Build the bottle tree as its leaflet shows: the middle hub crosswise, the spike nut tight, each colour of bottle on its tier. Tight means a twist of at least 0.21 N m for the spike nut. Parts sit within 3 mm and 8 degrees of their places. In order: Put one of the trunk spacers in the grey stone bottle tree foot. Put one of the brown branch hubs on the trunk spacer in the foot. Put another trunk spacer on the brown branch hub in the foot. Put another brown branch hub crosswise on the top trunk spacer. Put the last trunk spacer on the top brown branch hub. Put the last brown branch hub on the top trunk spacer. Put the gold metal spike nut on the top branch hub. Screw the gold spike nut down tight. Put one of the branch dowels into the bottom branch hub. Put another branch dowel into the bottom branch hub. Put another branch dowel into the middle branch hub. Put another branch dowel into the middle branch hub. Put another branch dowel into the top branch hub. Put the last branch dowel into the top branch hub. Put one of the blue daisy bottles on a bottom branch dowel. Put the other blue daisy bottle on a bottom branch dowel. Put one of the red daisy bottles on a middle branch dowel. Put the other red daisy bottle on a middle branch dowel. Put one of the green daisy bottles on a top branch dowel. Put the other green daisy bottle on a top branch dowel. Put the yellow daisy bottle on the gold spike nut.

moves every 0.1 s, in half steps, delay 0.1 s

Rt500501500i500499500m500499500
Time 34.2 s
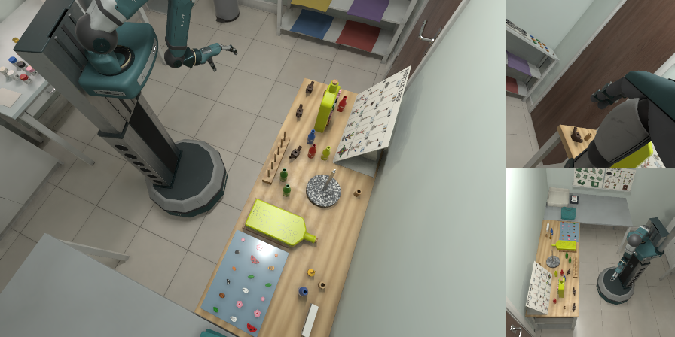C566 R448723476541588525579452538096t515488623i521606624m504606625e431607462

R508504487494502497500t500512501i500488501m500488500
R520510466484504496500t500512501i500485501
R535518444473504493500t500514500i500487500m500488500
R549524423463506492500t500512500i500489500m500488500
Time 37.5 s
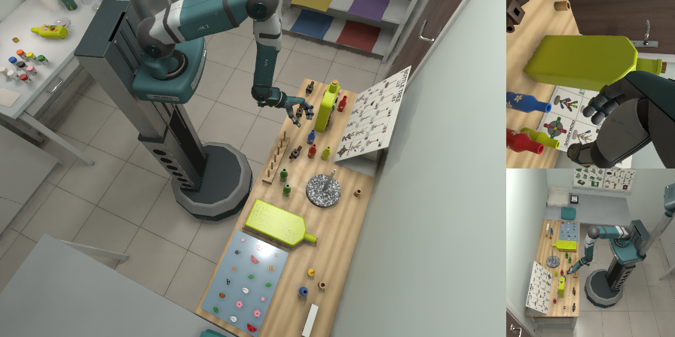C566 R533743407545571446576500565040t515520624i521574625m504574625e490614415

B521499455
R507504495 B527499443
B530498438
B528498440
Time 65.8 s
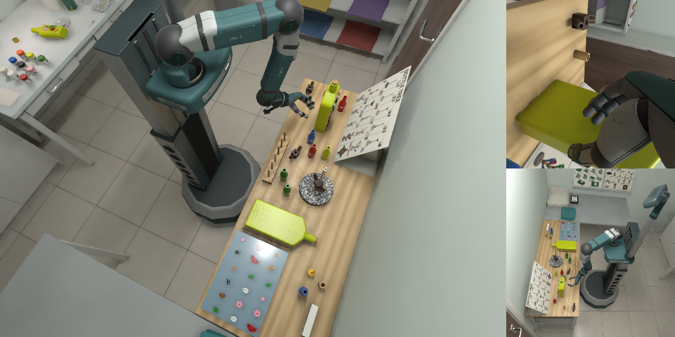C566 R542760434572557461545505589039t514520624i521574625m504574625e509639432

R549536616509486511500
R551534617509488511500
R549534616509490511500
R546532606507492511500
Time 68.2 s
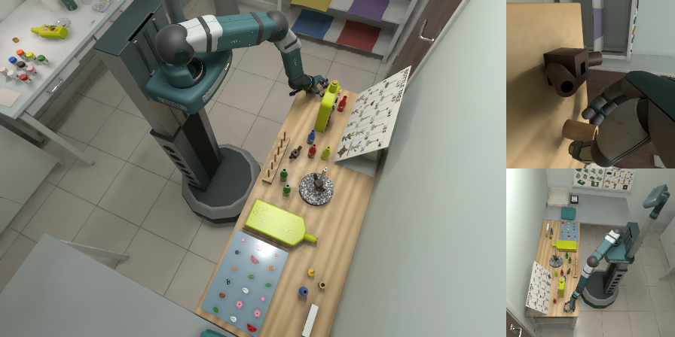C566 R570785478567571476533500594031t515524624i521570625m504570625e501662448

Rt500503500i500495500m500495500
Rt500503500i500495500m500495500
Rt500504500i500495500m500495500
Rt500504500i500495500m500495500
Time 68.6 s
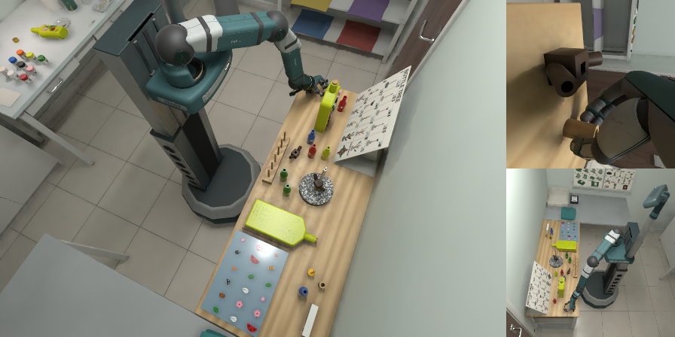C566 R570785478567571476533500594021t515527624i521564625m504564625e501662448

Rt500499500i500499500m500497500
Rt500505499i500498499m500499499
Rt501511497i500495498m500498498
Rt501515496i500493497m500497498
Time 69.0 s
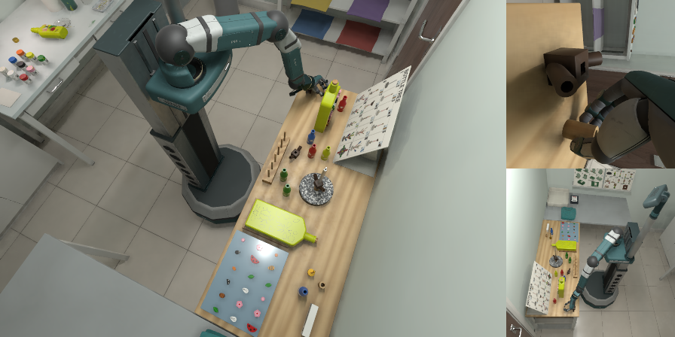C566 R570785478567571476533500594019t515528624i521562625m504562625e501662448

R500486500t501513497
R498460498t501510497i499493498
R489436487500502500500t501508498i499495499
R474422465502504498500m501496499
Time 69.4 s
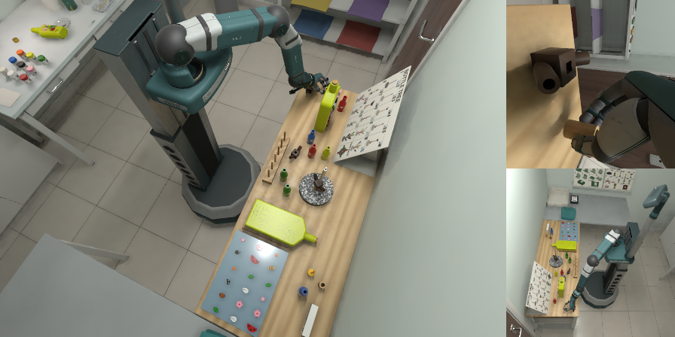C566 R569779478567570476533500594017t515530624i521561625m504562625e502658449

R460418445502506498500t501510498i500494499m501495499
R450418430500508498500t501511497i500493498
R445420423500510496500t501512497m500495498
R443422419502510496500
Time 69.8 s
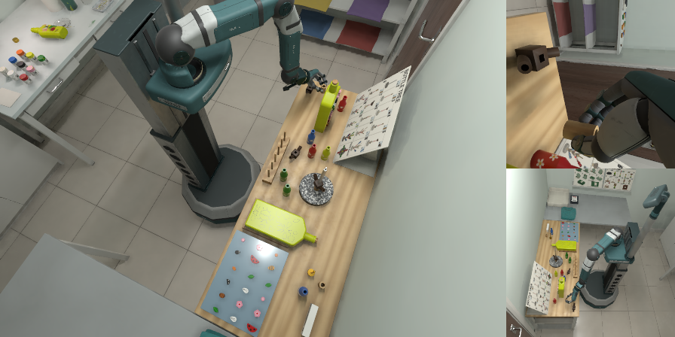C566 R560761466567570474537498593016t515530624i521561625m504562626e504638446

R443424417502512496500
R446424415500512496500
R450426412500514496500
R457430404500518498500
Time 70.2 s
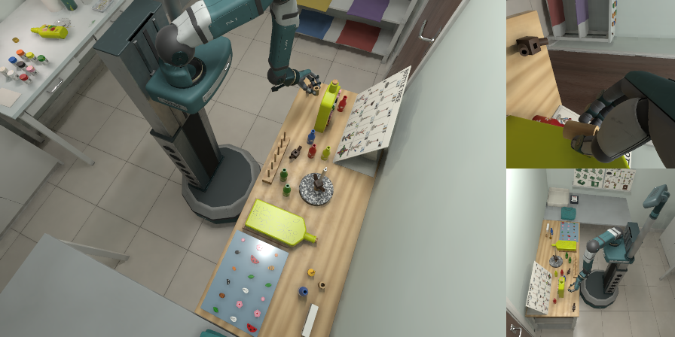C566 R548745449567568470545496589016t515530624i521560625m504561625e504621440

R466436395500522498500
R475444388500524498500
R483450385498526500500
R494458380498530502500
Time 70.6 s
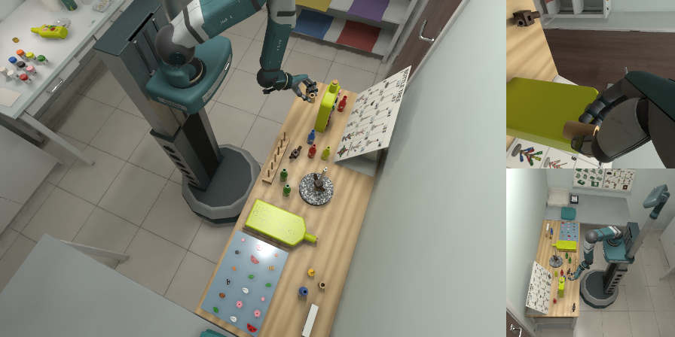C566 R540732428562568460558495581016t515530624i521560625m504561625e502608427

R502464375500532502500
R511472374500532502500
R515476373498532502500
R517478371498532502500
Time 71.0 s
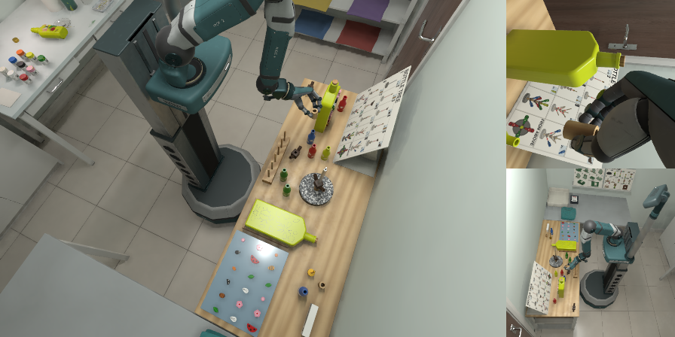C566 R541725403550569448574496567016t515530624i521560625m504561625e500599411

R517478371500530504500
R517478371500530504500
R517478371500528504500
R517478371500528504500
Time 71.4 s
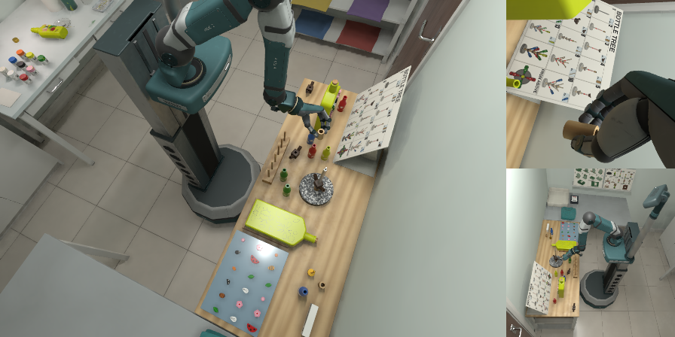C566 R544720376536570438587498549016t515530624i521560625m504561625e494594395

R516480379500526502500
R513484393500522502500
R508494416500516502500
R504510448500510502500
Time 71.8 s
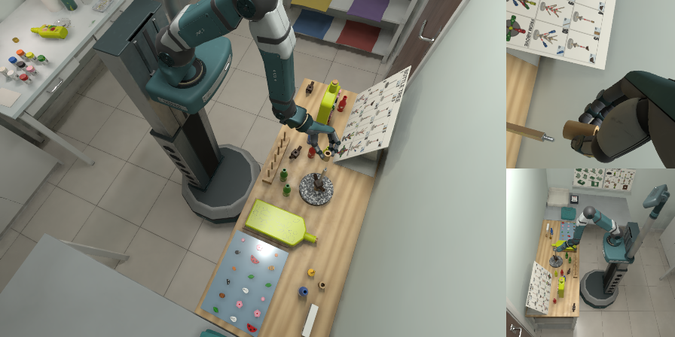C566 R547716353524571434594499534016t515530624i521560625m504561625e489591384

R501516474t501510497i499495498m500496498
R501510490500502500500t500508498i499496499m500497499
hold
Ri500496499
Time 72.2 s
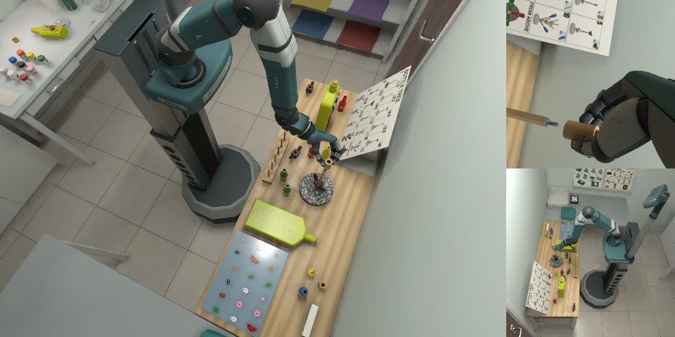C566 R547719348522571433595500531017t515530624i521561625m504562625e489593381

hold
R500504500502502502500
R502510500507504505500
R504516500509504505500
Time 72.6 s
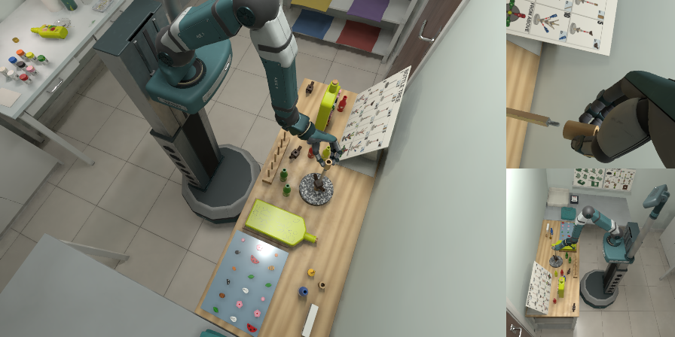C566 R547719348521572434595501530017t515530624i521561625m504562625e489593381

R502526500507504505500
R500532502
R502532502
R502532502
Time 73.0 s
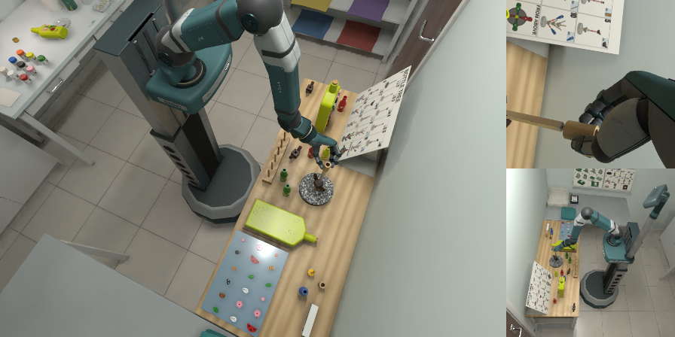C566 R547725348517576437596502528017t515530624i521561625m504562625e491596380

R500532500
R500542500500500500500
R500560500
R500578500
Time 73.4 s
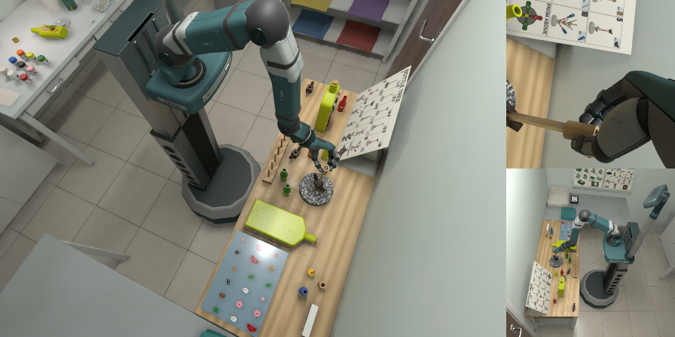C566 R547734348517576437596502528017t515530624i521561625m504562625e495603378

R500596500
R500596502t500510497i500495498m500496498
R500580502t501511497i500494498
R500558502t501512496i499493498m501495498
